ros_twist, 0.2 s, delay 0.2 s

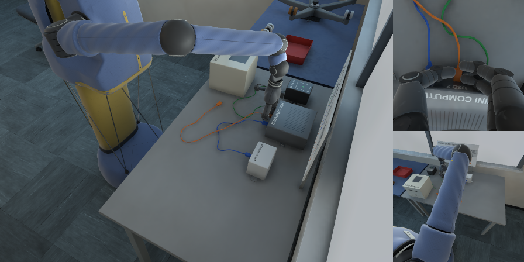R 874 170 43, 0 -2 -100, -15 99 -2, 8, tips 0 -17 158, 15 10 160, -15 15 160. Base. Camera 1153 -809 976, -39 55 -73, 82 57 -1

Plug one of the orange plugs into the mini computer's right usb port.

twist: {linear: {x: -0.039, y: -0.005, z: 0.095}, angular: {x: 0.00, y: 0.00, z: 0.00}}
gripper: {position: 0.029}
thumb: {thumb_x: 0.000, thumb_y: 0.002, thumb_z: -0.007}
index: {index_x: 0.000, index_y: 0.000, index_z: 0.000}
middle: {middle_x: 0.000, middle_y: 0.000, middle_z: 0.004}
cmd_vel: {linear: {x: 0.000, y: 0.000}, angular: {z: 0.00}}
